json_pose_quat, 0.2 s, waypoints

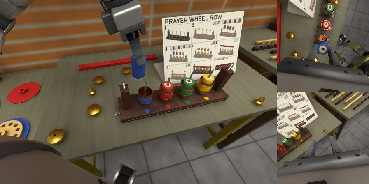R 414 -339 1017, 70 10 -71, 15 -99 0, 43. L 368 134 996, 14 -21 -97, -81 -58 0, 36. Base. Head 22 49. Camera 113 29 1167, 61 25 -75, 38 -93 0
{"right": {"position": [0.414, -0.339, 1.017], "rotation": [0.028, -0.921, -0.068, -0.382], "gripper": 0.043}, "left": {"position": [0.368, 0.134, 0.996], "rotation": [0.060, 0.882, -0.453, 0.113], "gripper": 0.036}, "base": [0.000, 0.000, 0.000], "head": [0.387, 0.850]}

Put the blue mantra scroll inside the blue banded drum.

{"left": {"position": [0.377, 0.117, 0.986], "rotation": [0.061, 0.881, -0.454, 0.116], "gripper": 0.032}, "head": [0.390, 0.849]}
